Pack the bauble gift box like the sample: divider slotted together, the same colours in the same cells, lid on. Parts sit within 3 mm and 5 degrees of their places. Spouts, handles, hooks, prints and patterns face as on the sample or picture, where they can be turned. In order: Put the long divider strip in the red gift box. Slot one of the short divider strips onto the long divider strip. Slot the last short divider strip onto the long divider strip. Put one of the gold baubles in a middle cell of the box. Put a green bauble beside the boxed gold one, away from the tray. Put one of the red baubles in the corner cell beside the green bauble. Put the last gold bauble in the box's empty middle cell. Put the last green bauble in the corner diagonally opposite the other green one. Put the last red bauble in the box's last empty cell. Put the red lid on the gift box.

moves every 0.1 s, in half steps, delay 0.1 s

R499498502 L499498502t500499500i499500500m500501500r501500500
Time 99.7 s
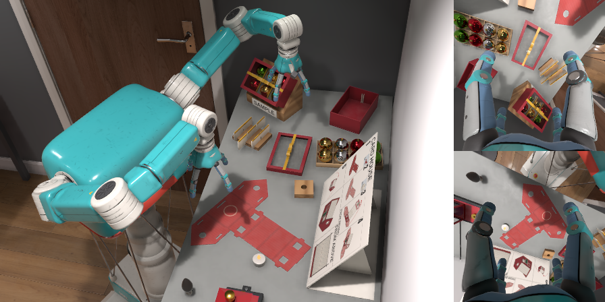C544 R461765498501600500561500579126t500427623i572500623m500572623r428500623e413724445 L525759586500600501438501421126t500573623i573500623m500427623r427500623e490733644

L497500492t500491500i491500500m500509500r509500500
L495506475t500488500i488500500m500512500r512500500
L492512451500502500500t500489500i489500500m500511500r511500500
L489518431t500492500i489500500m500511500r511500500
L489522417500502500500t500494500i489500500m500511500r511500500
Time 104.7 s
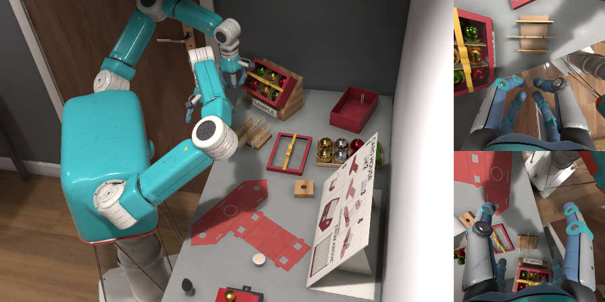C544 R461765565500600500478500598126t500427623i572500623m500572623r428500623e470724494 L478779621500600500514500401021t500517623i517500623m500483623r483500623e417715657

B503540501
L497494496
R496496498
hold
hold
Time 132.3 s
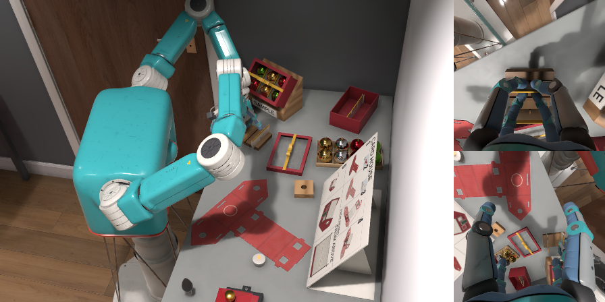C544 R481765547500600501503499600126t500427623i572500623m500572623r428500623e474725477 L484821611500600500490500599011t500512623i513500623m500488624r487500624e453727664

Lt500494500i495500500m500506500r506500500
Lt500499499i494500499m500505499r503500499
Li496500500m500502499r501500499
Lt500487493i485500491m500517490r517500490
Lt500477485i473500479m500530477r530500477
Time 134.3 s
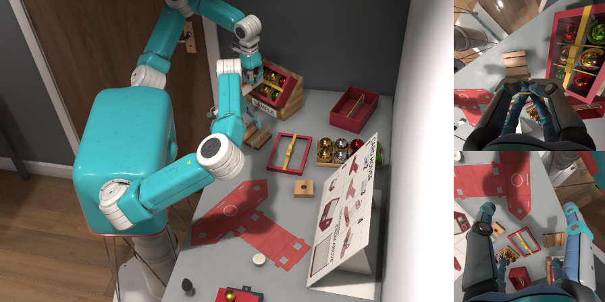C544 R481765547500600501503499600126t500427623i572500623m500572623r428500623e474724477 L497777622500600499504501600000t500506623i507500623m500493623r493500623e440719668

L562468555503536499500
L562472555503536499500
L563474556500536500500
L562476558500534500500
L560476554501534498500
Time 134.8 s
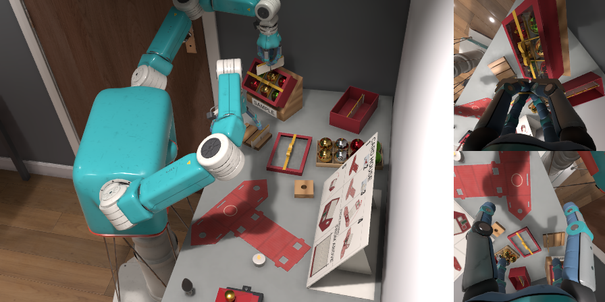C544 R481765547500600501503499600126t500427623i572500623m500572623r428500623e474724477 L515769637499600499536501593000t500506623i507500623m500493623r493500623e446720665

L554478548501532498500
L541482537501524498500
L527486526501516498500
L513492514
L502496505
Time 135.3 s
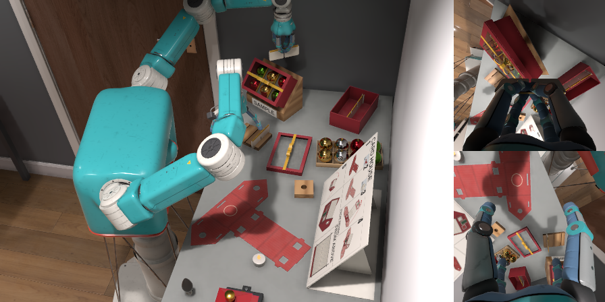C544 R481765547500600500503499600126t500427623i572500623m500572623r428500623e474724477 L527765647500600499556501583000t500506623i507500623m500493623r493500623e455722659

Lt500475481i467500468
hold
B501500499
B505500490
B513500473
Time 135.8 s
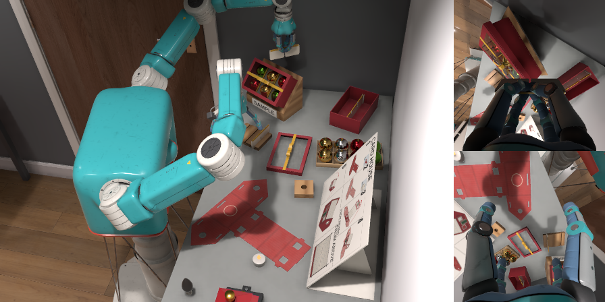C544 R481765547500600500503500600126t500427623i572500623m500572623r428500623e474724477 L528765647500600500556500583000t500506623i507500623m500493623r493500623e456722659

L502498496 B521499454
R505500496 L505500494502502501500 B527498441
L505500496 B529497437
B527495446
B522493466
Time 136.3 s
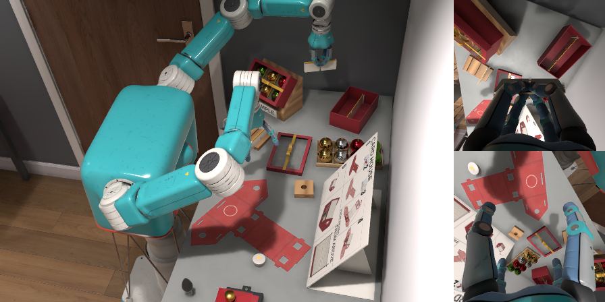C544 R495765527500600500525499597126t500427623i572500623m500572623r428500623e472724460 L563765614500600500574500567000t500506623i507500623m500493623r493500623e496722642

B514491491
R495496506 L493494510
L491492509498498499500
hold
hold
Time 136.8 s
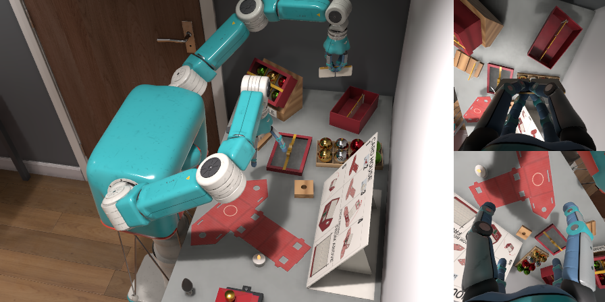C544 R498765526501600500527500596126t500427623i572500623m500572623r428500623e474724459 L567765612500600500574500567000t500506623i507500623m500493623r493500623e500722640

L501500498
hold
hold
Li466501467m499535467r534501469
hold
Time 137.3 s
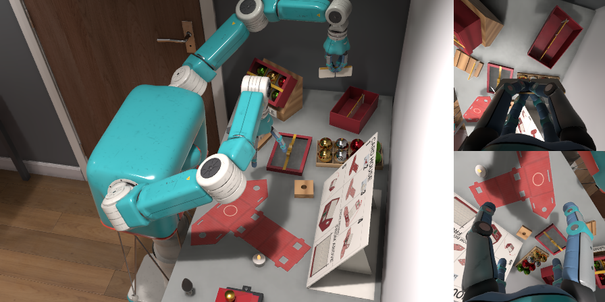C544 R498765525501600500527499596126t500427623i572500623m500572623r428500623e474725459 L567765612500600500574500567000t500506623i507500623m500493623r493500623e500722640

hold
L504514505500504500500 B500500500
L514536507500506500500
L527562514500510500500
L535580519500514500500
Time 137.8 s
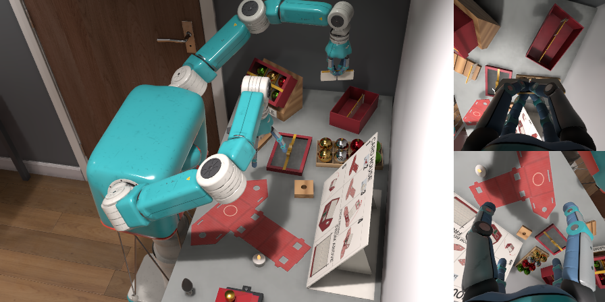C544 R499765525501600500527499596126t500427623i572500623m500572623r428500623e474725459 L570771613500600500576500565000t500506623i507500623m500493623r493500623e502724640

L539590520501516498500
L539592520501518498500
L537590519500518500500
L535582519500514500500
L527564514501510498500
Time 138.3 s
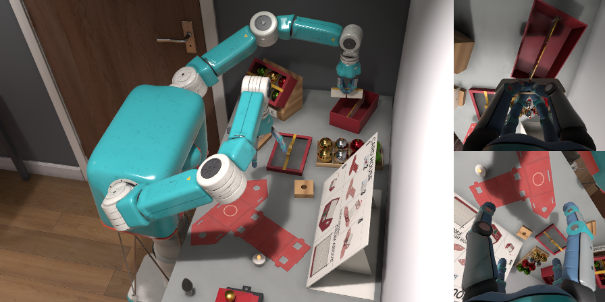C544 R499765525501600500527499596126t500427623i572500623m500572623r428500623e474725459 L580796618499600500585501552000t500506623i507500623m500493623r493500623e509736637

L518542509499508497500
L509518505
L502504501500502500500
hold
L497496501
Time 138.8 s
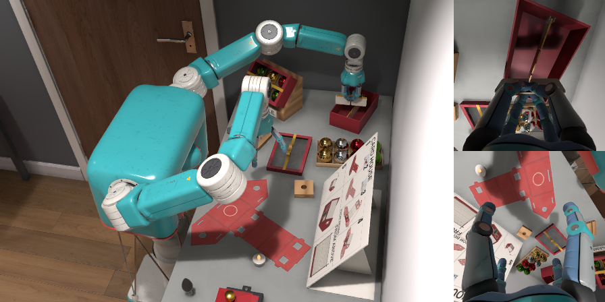C544 R499765525501600500527499596126t500427623i572500623m500572623r428500623e474725459 L584805619500600500588500548000t500506623i507500623m500493623r493500623e513743635

hold
hold
hold
hold
hold
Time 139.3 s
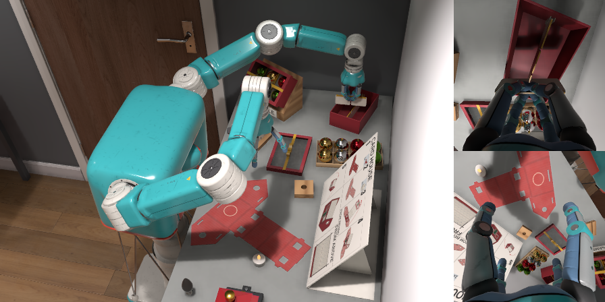C544 R499765525500600500527499596126t500427623i572500623m500572623r428500623e474725459 L584805619500600500588500548000t500506623i507500623m500493623r493500623e513743635

L502498496499502502500
L505500494498504504500i466501466m499535467r534501470
L505508494
L501514498
L498516499
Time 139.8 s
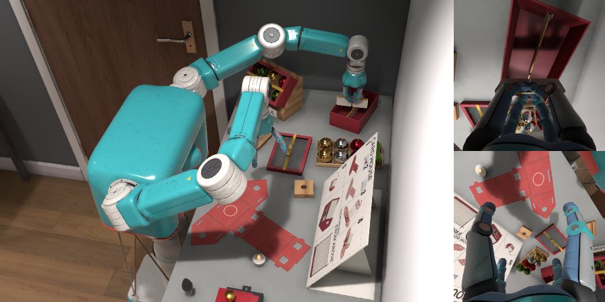C544 R499765525500600500527499596126t500427623i572500623m500572623r428500623e474725459 L585806618498600499589502546000t500506623i507500623m500493623r493500623e515745632

L498514499500504500500
L500510500500518500500
L499506502500530500500
L497504501500536500500
L497502501500536500500
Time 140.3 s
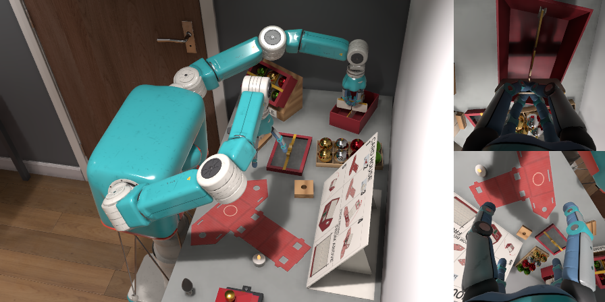C544 R499765525500600500527499596126t500427623i572500623m500572623r428500623e474725459 L585810618498600499595502532000t500506623i507500623m500493623r493500623e515747632

L497502501500524500500
L497504501
hold
Lt499476481i466501465m499535467r534501470
L500498500t499476481i466501465m499535467r534501470
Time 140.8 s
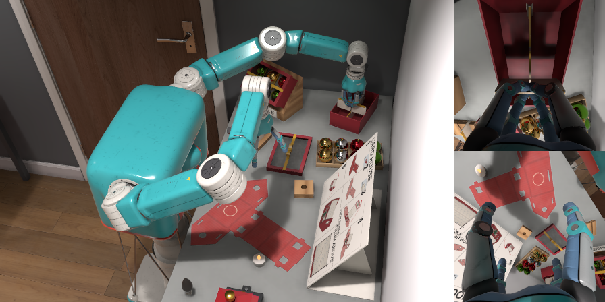C544 R499765525500600500527499596126t500427623i572500623m500572623r428500623e474725459 L585812618498600500598502518000t500506623i507500623m500493623r493500623e515748632

Lt499476481i466501465m499535467r534501470
Li466501465m499535467r534501470
L497496501t499476482i466501465m499535467r534501470
Lt499476482i466501465m499535467r534501470
Lt499476482i466501465m499535467r534501470
Lt499476482i466501465m499535467r534501470
Lt499476482i466501465m499535467r534501470
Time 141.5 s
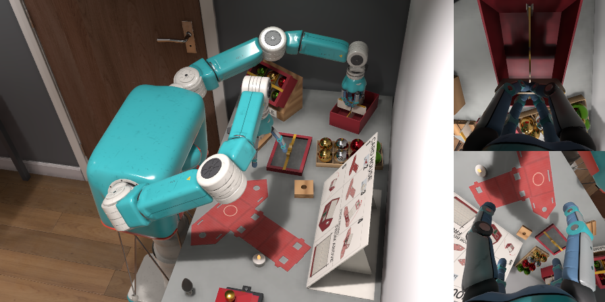C544 R499765525500600500527499596126t500427623i572500623m500572623r428500623e474725459 L585812618498600500598502518000t500506623i507500623m500493623r493500623e515748632

Lt499476482i466501465m499535467r534501470
L497498501t499476482i466501465m499535467r534501470
L497502501t499476482i466501465m499535467r534501470
L499508502t499476482i466501465m499535467r534501470
L500512500t499476482i466501465m498535467r534501470
L498514499t499476482i466501465m498535467r534501470
L497516501t499476482i466501465m498535467r534501470
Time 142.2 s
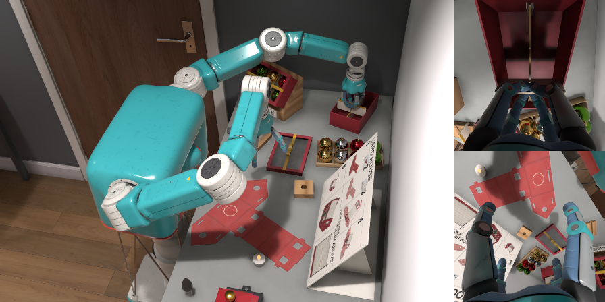C544 R499765525501600500527499596126t500427623i572500623m500572623r428500623e474725459 L585813618498600500598502518000t500506623i507500623m500493623r493500623e515749632

L497518501t499476482i466501465m498535467r534501470
L498518499t499476482i466501465m498535467r534501470
L500512500t499476482i466501465m498535467r534501470
Lt499476482i465501465m498535467r534501470
L497500501t499476482i465501465m498535467r534501470
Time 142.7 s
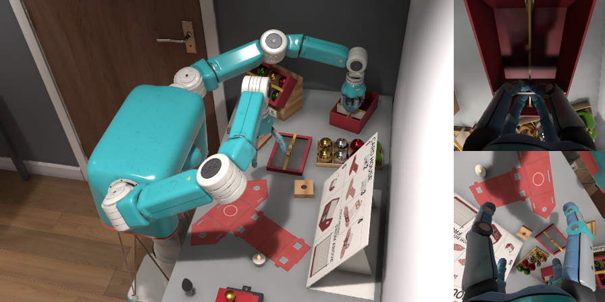C544 R499765525500600500527499596126t500427623i572500623m500572623r428500623e474725459 L585818618498600500598502518000t500506623i507500622m500493623r493500623e516751632

Lt499476482i465501465m498535467r534501470
Lt499476482i465501464m498535467r534501470
Lt499481487i471501475m498529477r527501479
Lt500493496i489500493m499511494r510500494
Lt500501500i501500500m500499500r499500500
Lt500502500i502500500m500498500r498500500
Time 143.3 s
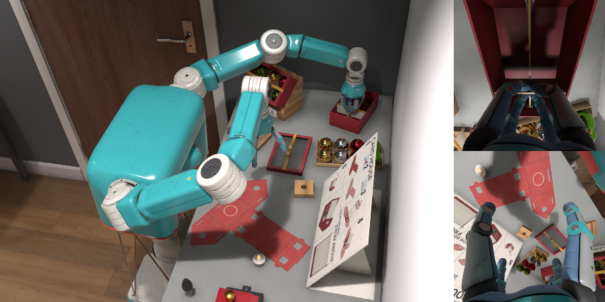C544 R499765525500600500527499596126t500427623i572500623m500572623r428500623e474725459 L585818618498600500598502518001t500507623i507500623m500493623r493500623e516751632

Lt500503500i503500500m500497500r497500500
Lt500504499i504500499m500496499r497500499
Lt500508500i508500500m500491500r492500500
Lt500509500i509500500m500491499r491500500
Lt500506500i506500501m500494500r493500500
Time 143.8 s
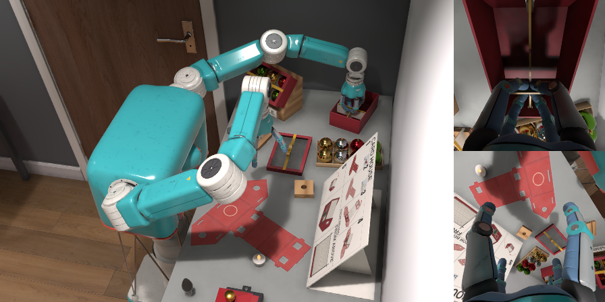C544 R499765525500600500527499596126t500427623i572500623m500572623r428500623e474725459 L585818618498600500598502518011t500512623i512500622m500488623r488500623e516751632

Lt500501500i502500500m500498500r498500500
L500494500
L500484500i499500500
L498474499499498497500m500501500
L497470501500498496500
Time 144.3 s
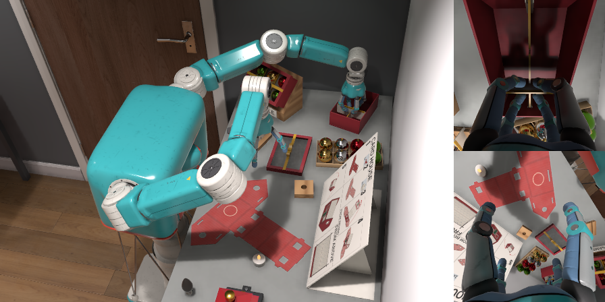C544 R499765525500600500527500596126t500427623i572500623m500572623r428500623e474725459 L585817618498600500598502518021t500517623i517500623m500483623r483500623e516751632

L499472502502492496500e495480502
L500482500501456498500e500486496
L498492499500418500500e501490494
L497498501500400500500
L498498499500404500500
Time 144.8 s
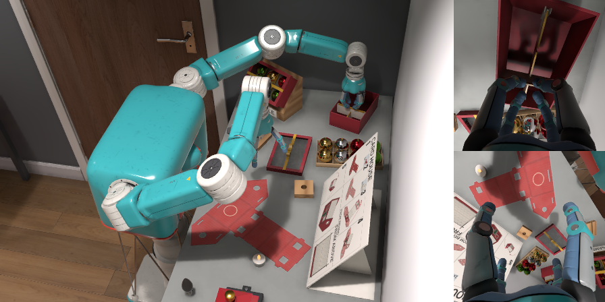C544 R499765525500600500527499596126t500427623i572500623m500572623r428500623e474724459 L585812618500600500587500549020t500517623i516500623m500483623r483500623e515747633

L498500499500440500500
L499502502500478500500
L497510501
L497516501
L498518499
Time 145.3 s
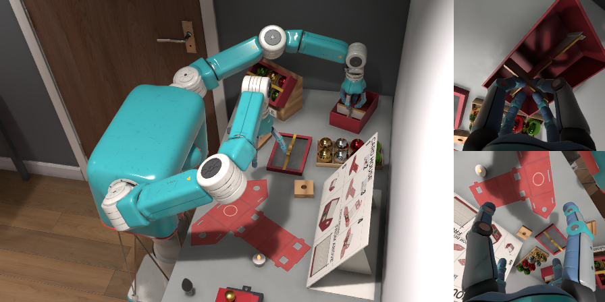C544 R499765525500600500527500596126t500427623i572500623m500572623r428500623e474724459 L585814619500600500556500583020t500517623i516500623m500483623r483500623e515746632

L500522500
L499524502
L499520502
L497512501i501500501r500500501
hold
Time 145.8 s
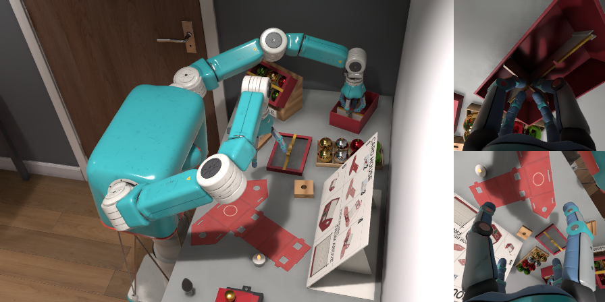C544 R498765525501600500527499596126t500427623i572500623m500572623r428500623e474724459 L586818618500600500556500583020t500516623i516500623m500483623r483500623e516749632

L497510501500500500500
Lm500499501
hold
Lt500500501
Lr499500501
